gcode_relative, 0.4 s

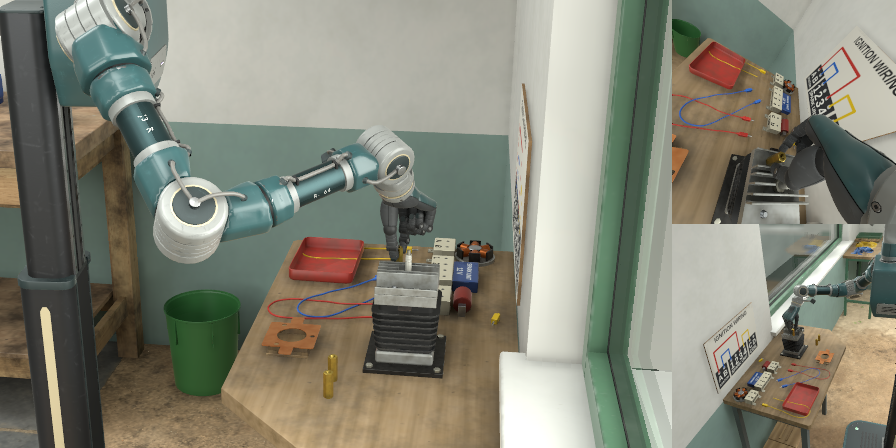R 524 -99 181, 0 -1 -100, 42 91 -1, 9, tips 17 30 124, 17 63 125, 6 45 63, -10 43 56, -22 41 51. Base. Camera 475 -1678 829, -3 93 -36, 100 4 0

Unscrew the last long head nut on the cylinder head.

G91 G1 X-0.7 Y-0.7 Z0.9 A0.0 B-0.3 C-48.6 S9.0
M100 (thumb) -2.3 -0.9 0.0
M100 (index) -1.0 0.5 -0.3
M100 (middle) 0.0 -1.0 6.0
M100 (ring) 0.2 -3.0 8.2
M100 (little) -0.7 -0.5 4.4
